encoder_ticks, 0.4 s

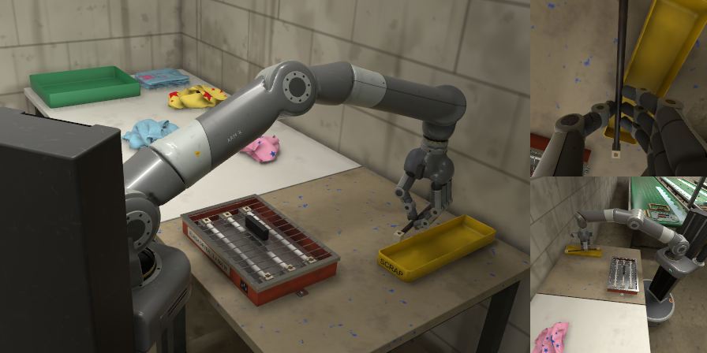R joints 30 60 -28 49 -1 91 31, 618 -477 98, 1 2 -100, -32 -95 -2, 4, tips 0 -14 175, 30 13 178, 0 13 177, -30 13 177. Torso joints 714. Base. Camera -610 -473 751, 86 27 -44, 33 -94 5
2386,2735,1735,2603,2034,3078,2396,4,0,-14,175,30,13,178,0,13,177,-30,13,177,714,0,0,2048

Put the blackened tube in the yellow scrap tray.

2425,2781,1706,2537,2060,3103,2516,0,0,5,164,30,1,173,0,2,173,-30,2,172,714,0,0,2048
